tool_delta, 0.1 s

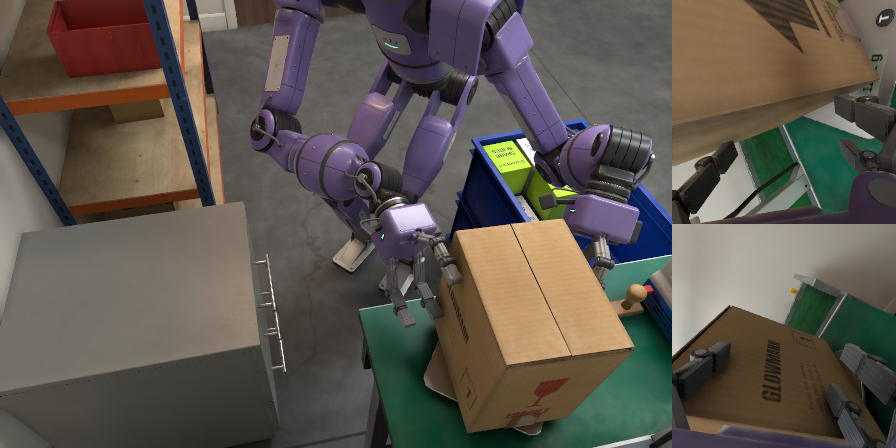R 165 705 422, 35 13 -93, -21 98 7, 125. L 378 713 435, -29 65 -70, 10 75 66, 126. Camera 1010, 0 77 64, 100 -1 0

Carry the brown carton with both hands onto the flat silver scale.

R491500501500499502499 L504501505499501500497
